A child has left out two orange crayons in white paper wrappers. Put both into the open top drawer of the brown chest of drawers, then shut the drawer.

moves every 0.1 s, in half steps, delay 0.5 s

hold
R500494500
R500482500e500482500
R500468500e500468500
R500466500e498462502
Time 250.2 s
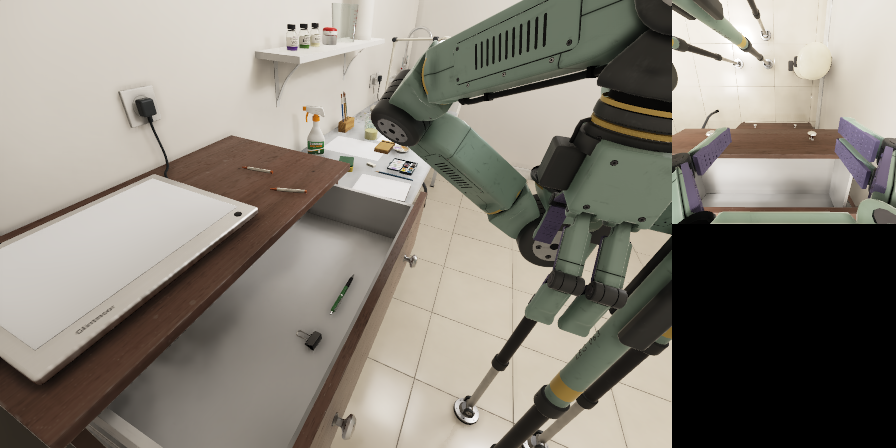C536 R557554306500600500457500410120e532534382

R500478500e498476500
hold
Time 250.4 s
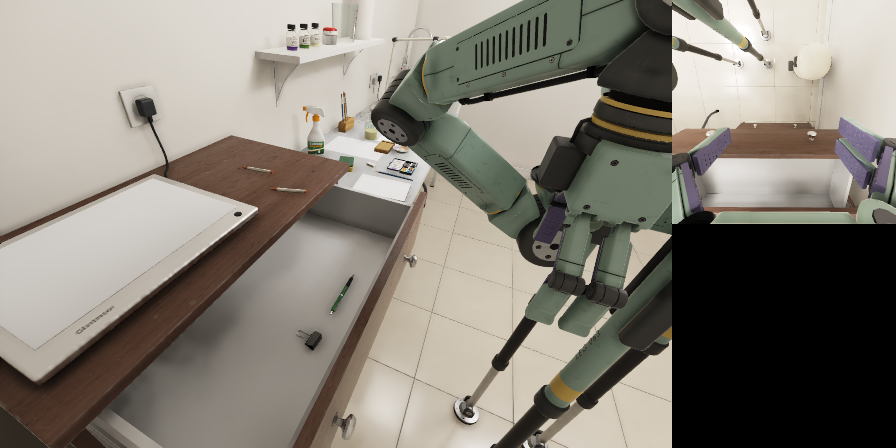C536 R557554306500600500457500410120e532534382

hold
hold
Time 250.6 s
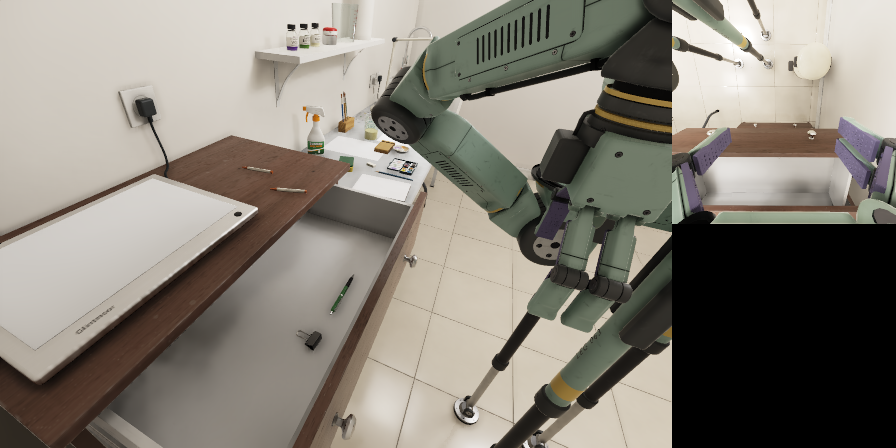C536 R557552306500600500457500410120e532533382

hold
R486502520500498500460
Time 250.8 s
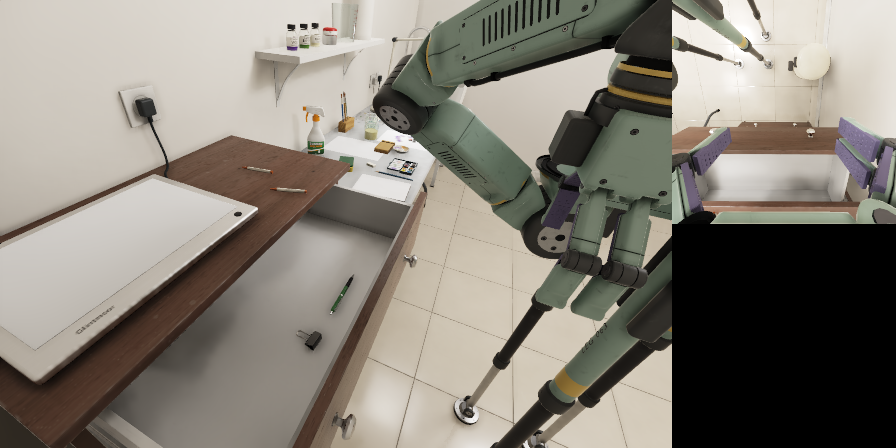C536 R557548306500600500457500410120e532529382

R471506542500496500460e497520543
R454510568500494500460e507522576
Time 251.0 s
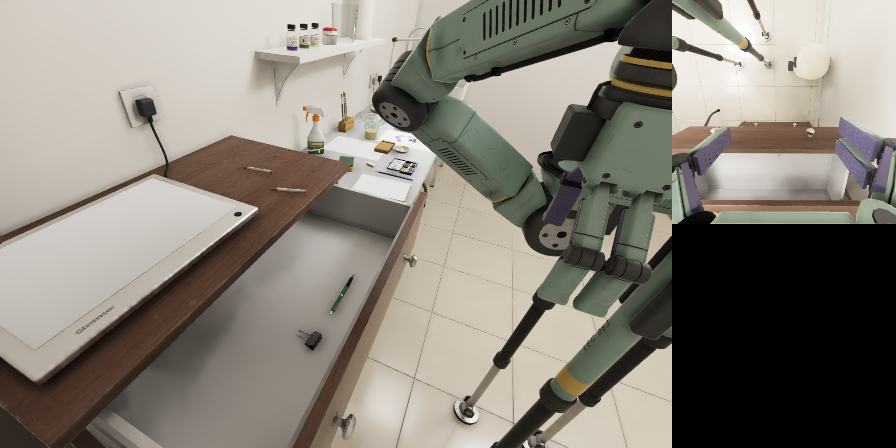C536 R557548306500600500457500410120e532528382

R443512583500492500460e522516598
R435512594500492500460e535514611
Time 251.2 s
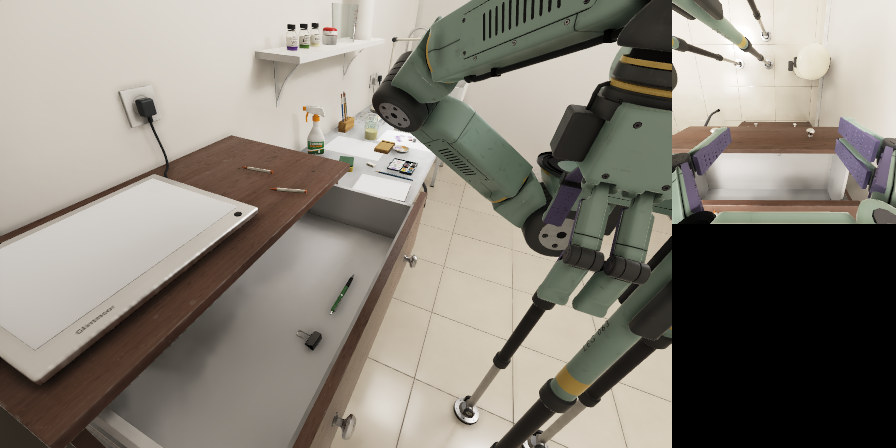C536 R557548306500600500457500410120e532528382

R433512595500492500460e545510605
R431512597502492500460e554508600
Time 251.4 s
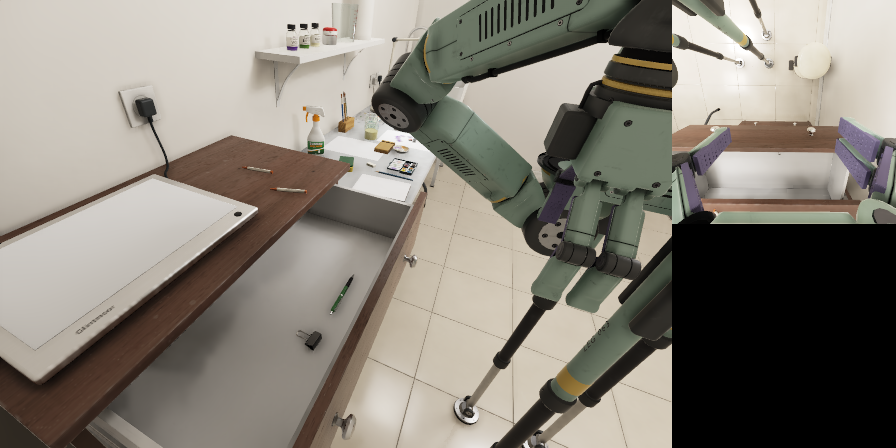C536 R556548309500600500458500409119e531529383

R433512597502492500460e557508592
R435512596502490502460e558508582
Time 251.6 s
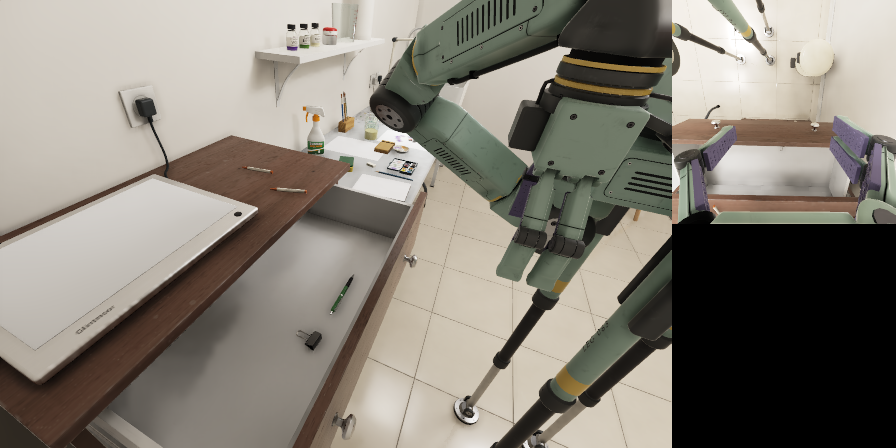C536 R550549316500600500460500408107e532531390

R433514599500490502464e559508574
R431514597502492502500e556508562
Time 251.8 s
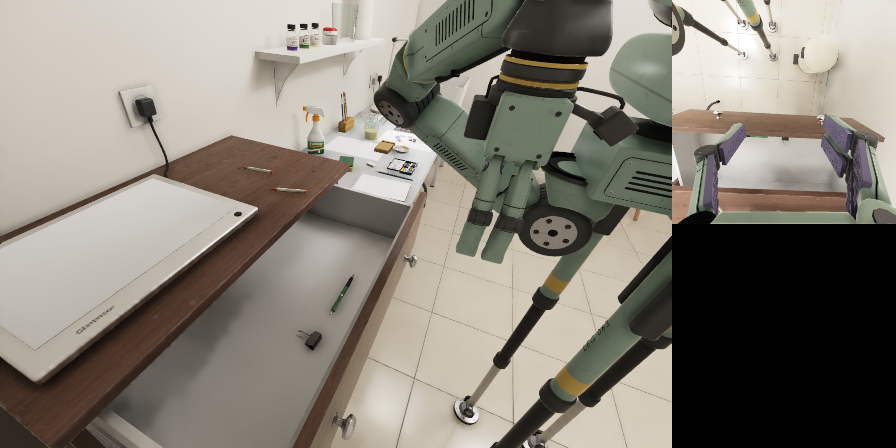C536 R544550326500600499463499407089e535533402

R431512597502492500500e550508550
R433512597502490500500e545508543
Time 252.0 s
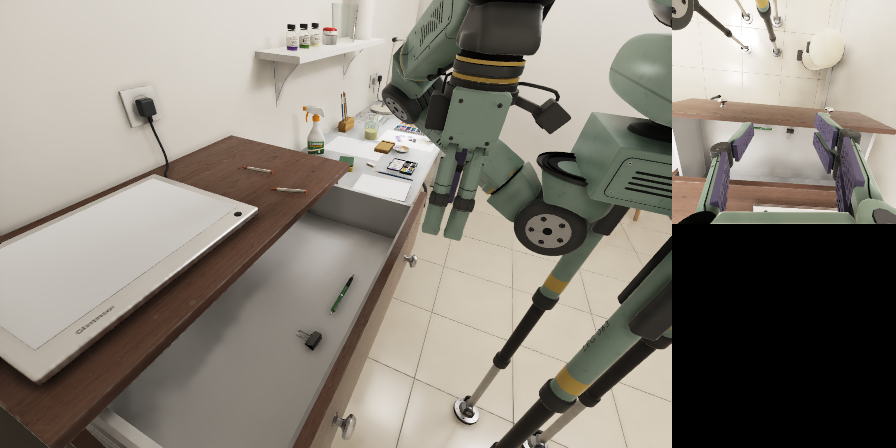C536 R537552336501600499466500406070e540534412

R435512596500490502500e540508535
R433514597500492502500e536508530
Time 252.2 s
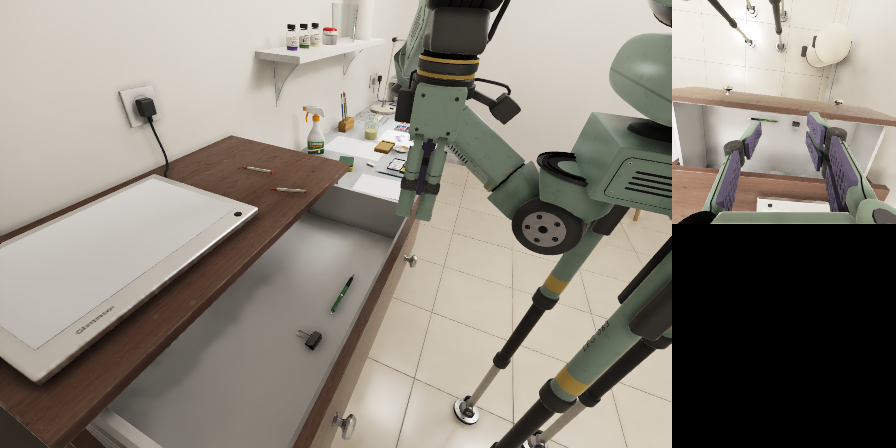C536 R530553346500600500469500405052e546535421

R432514593502492502500e527506521
R431512595502492502500e518506516
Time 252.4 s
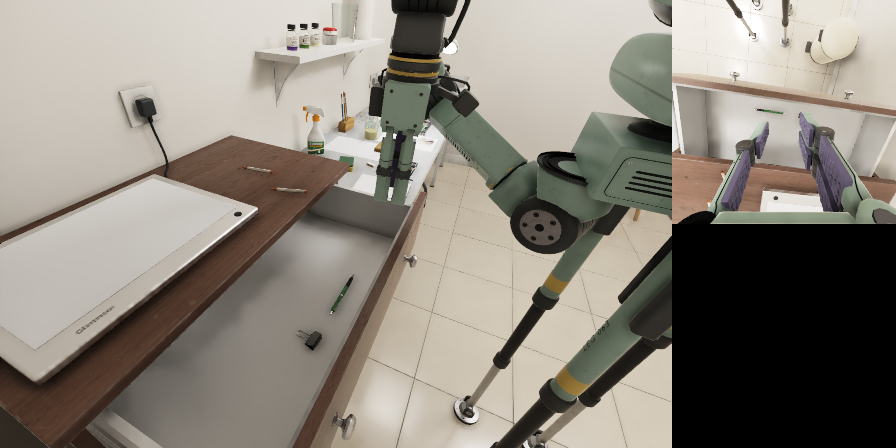C536 R523555356500600500472500404034e552536428

R433512595502492502500e511508511
R433514595500492502500e505508507
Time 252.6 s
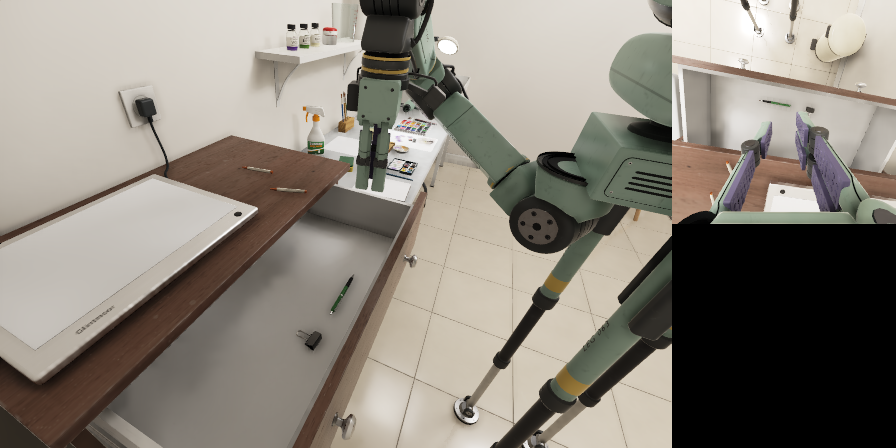C536 R516556366501600500475500403030e557537432

R431514595502490502500e498508502
R430514591502490502500e488508497
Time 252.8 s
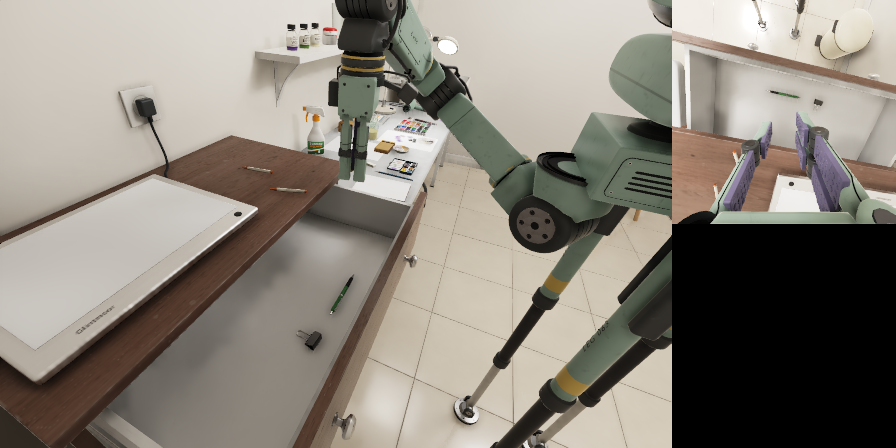C536 R509557376501600499478499402030e561538436

R429518585502492502500e479510492
R434522568500494502500
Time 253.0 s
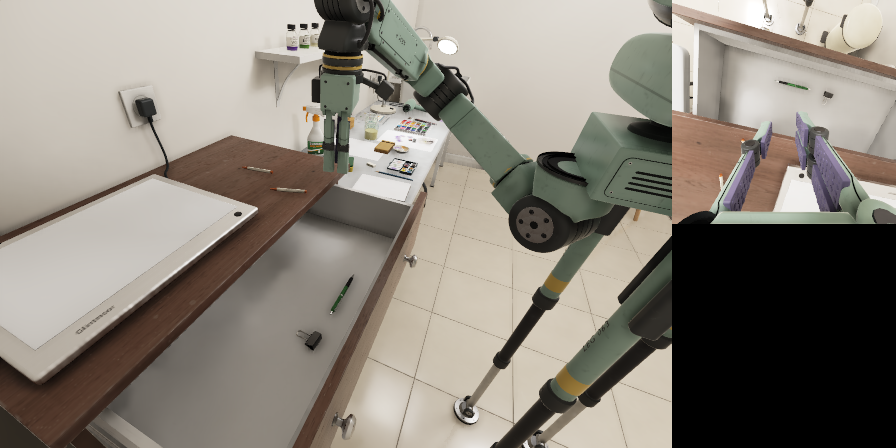C536 R502559386501600499481500402030e563539438

R443524549502494502500
R457522529502496502500
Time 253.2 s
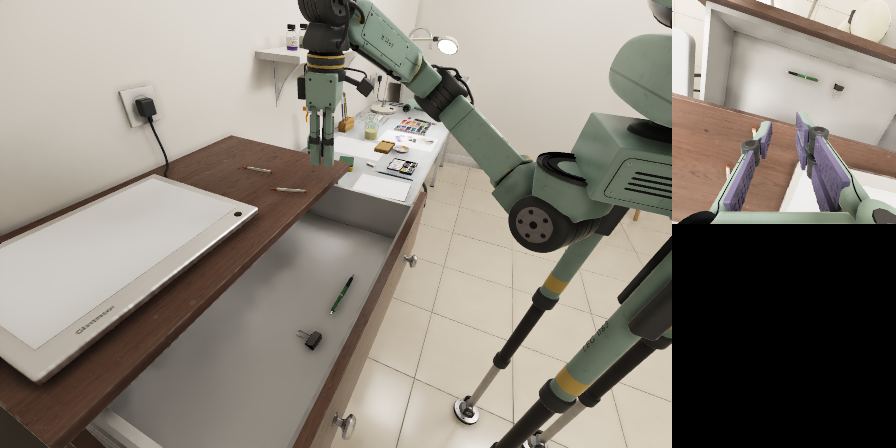C536 R496560396501600499484499401030e564540439

R469516514502496502500
R480510502
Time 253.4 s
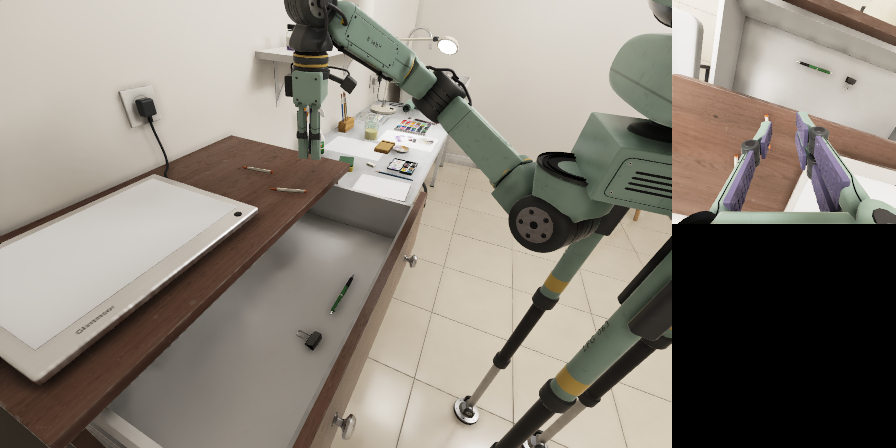C536 R489562406501600499488500401030e562541438

R488506499
hold
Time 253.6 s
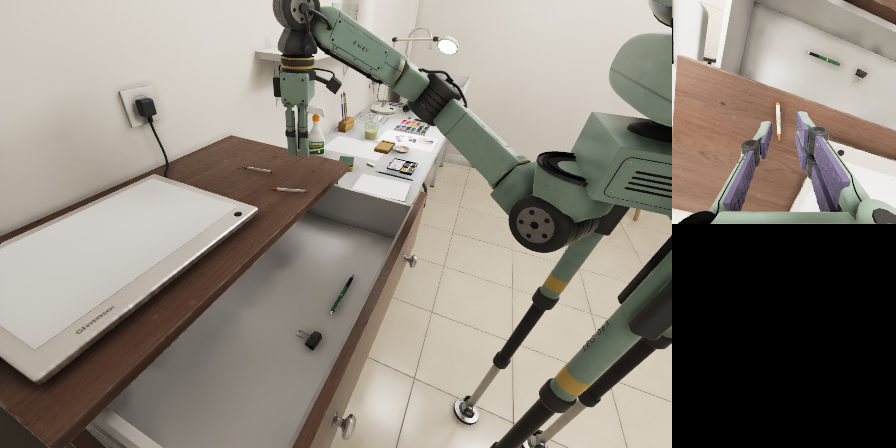C536 R482564413501600499489499401030e560543438

hold
hold
